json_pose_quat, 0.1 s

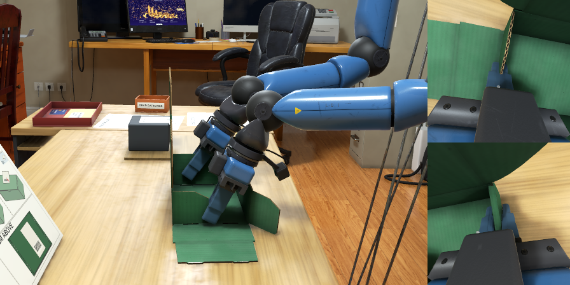R 525 -107 36, 58 1 -82, 2 -100 -1, 15. L 487 117 22, 44 1 -90, 2 -100 0, 2. Base. Camera 542 1072 421, -6 -96 -26, -100 5 2
{"right": {"position": [0.525, -0.107, 0.036], "rotation": [0.005, -0.953, -0.008, -0.303], "gripper": 0.015}, "left": {"position": [0.487, 0.117, 0.022], "rotation": [0.003, -0.975, -0.011, -0.224], "gripper": 0.002}, "base": [0.000, 0.000, 0.000]}

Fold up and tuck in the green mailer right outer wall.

{"right": {"position": [0.526, -0.107, 0.016], "rotation": [0.002, -0.953, -0.007, -0.302], "gripper": 0.011}, "left": {"position": [0.488, 0.116, 0.021], "rotation": [0.003, -0.975, -0.010, -0.222], "gripper": 0.000}}
